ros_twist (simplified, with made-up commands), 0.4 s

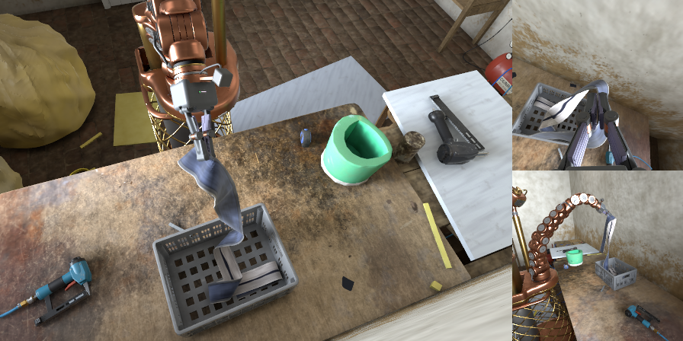R 727 -57 708, 82 -8 -56, 24 -84 48, 2. Camera 1072 -103 1236, -46 20 -87, 34 94 4

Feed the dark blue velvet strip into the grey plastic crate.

twist: {linear: {x: 0.151, y: 0.004, z: -0.037}, angular: {x: -0.02, y: -0.22, z: 0.03}}
gripper: {position: 0.000}
